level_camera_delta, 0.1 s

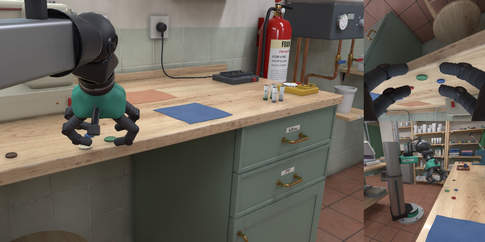R -146 260 706, -5 84 54, -100 0 -10, 41, tips 18 -28 131, 18 28 131, -18 28 131, -18 -28 131. Camera 289, 1 30 96, 100 -3 0

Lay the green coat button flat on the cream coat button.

R500499508500501500501t500499500i500500500m500500500r500500500
